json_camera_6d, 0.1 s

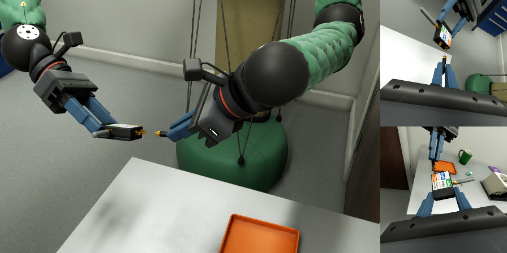R -154 -2 690, 71 69 -16, -29 8 -95, 49. L -22 8 662, -66 37 65, 26 -70 67, 8. Camera 552, 0 -81 -59
{"right": {"position": [-0.154, -0.002, 0.690], "rotation": [0.642, -0.722, -0.257, -0.290, 0.081, -0.953], "gripper": 0.049}, "left": {"position": [-0.022, 0.008, 0.662], "rotation": [-0.702, -0.611, -0.364, 0.263, -0.699, 0.665], "gripper": 0.008}}

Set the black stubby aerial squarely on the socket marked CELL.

{"right": {"position": [-0.154, -0.002, 0.690], "rotation": [0.641, -0.723, -0.258, -0.291, 0.081, -0.953], "gripper": 0.039}, "left": {"position": [-0.025, 0.007, 0.662], "rotation": [-0.702, -0.612, -0.365, 0.263, -0.699, 0.666], "gripper": 0.000}}
